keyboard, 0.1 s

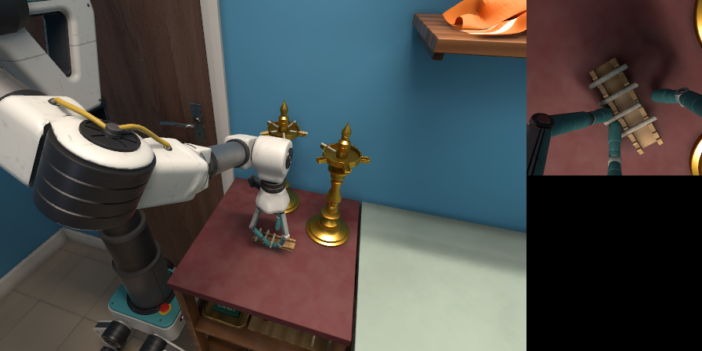R 19 616 507, -1 100 0, 98 1 20, 37, tips 0 -9 200, 48 28 199, -8 5 200. Camera 638, 0 60 80, 100 1 0

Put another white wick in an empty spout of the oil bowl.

> x16 thumb 0 2 0 middle 1 -1 0
